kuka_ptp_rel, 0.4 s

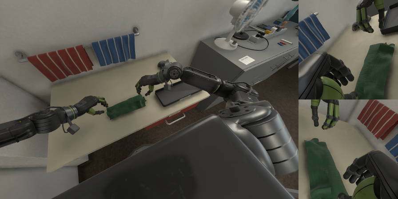R joints 26 58 -36 119 80 -49 -11, 413 -149 873, 3 29 -96, 60 76 25, 27, tips 15 26 124, 21 68 125, 4 68 125, -12 69 121, -27 71 109. L joints 99 53 -130 121 8 -8 84, 413 82 870, 8 -35 -93, -58 74 -33, 20, tips 15 -29 124, 21 -64 125, 4 -64 125, -13 -65 122, -28 -67 109. Torso joints 392. Base. Head -26 57. Camera 85 -31 1347, 48 -23 -84, -44 -90 0

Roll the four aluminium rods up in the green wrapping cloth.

R: PTP_REL {A1 -0.05, A2 -3.89, A3 -1.11, A4 2.80, A5 -16.74, A6 -3.60, A7 21.60}
L: PTP_REL {A1 -4.52, A2 -4.51, A3 5.57, A4 3.27, A5 4.08, A6 -18.15, A7 7.55}
SET_torso({t1 1.7})
